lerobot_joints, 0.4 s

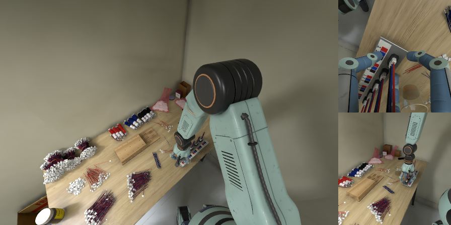R joints -19 37 128 -16 9 -3, 332 122 50, 0 0 -100, 79 61 0, 53, tips 0 -35 147, 30 17 146, -30 17 147. Torso joints 288. Base. Camera 50 206 796, 65 -3 -76, -5 -100 0
{"j1.pos": -18.7, "j2.pos": 37.3, "j3.pos": 127.7, "j4.pos": -15.6, "j5.pos": 8.6, "j6.pos": -3.4, "grip.pos": 37, "thumb_x.pos": 0.0, "thumb_y.pos": -34.9, "thumb_z.pos": 147.0, "index_x.pos": 29.8, "index_y.pos": 17.2, "index_z.pos": 146.5, "middle_x.pos": -29.7, "middle_y.pos": 17.4, "middle_z.pos": 146.9, "t1.pos": 287.7, "forward.pos": 0.0, "left.pos": 0.0, "turn_left.pos": 0.0}

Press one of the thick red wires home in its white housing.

{"j1.pos": -18.5, "j2.pos": 39.9, "j3.pos": 127.0, "j4.pos": -19.6, "j5.pos": 6.8, "j6.pos": 0.5, "grip.pos": 38, "thumb_x.pos": 0.0, "thumb_y.pos": -35.0, "thumb_z.pos": 146.9, "index_x.pos": 30.0, "index_y.pos": 17.2, "index_z.pos": 146.4, "middle_x.pos": -29.8, "middle_y.pos": 17.5, "middle_z.pos": 146.8, "t1.pos": 287.5, "forward.pos": 0.1, "left.pos": -0.1, "turn_left.pos": 0.0}
